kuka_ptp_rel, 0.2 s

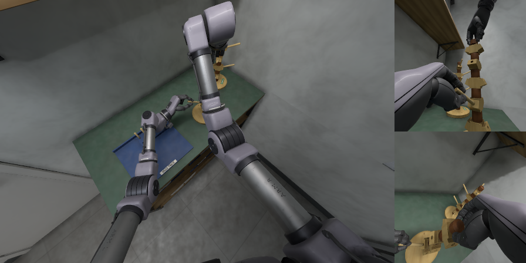R joints 66 -15 66 -24 -97 19, 706 -171 378, 1 0 -100, 95 -31 1, 23, tips 14 27 124, 22 67 125, 5 64 125, -12 43 56, -28 40 50. L joints 40 -9 51 92 -52 -59, 685 -77 173, 18 -91 -38, -65 18 -74, 0, tips 16 -40 123, 21 -58 125, 5 -50 124, -12 -43 56, -28 -40 51. Torso joints 510. Base. Camera 222 -13 753, 43 -9 -90, -21 -98 0

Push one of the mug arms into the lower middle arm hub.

R: GRIP(8.5)
L: PTP_REL {A1 0.39, A2 -0.07, A3 -0.78, A4 0.29, A5 0.08, A6 -0.50}
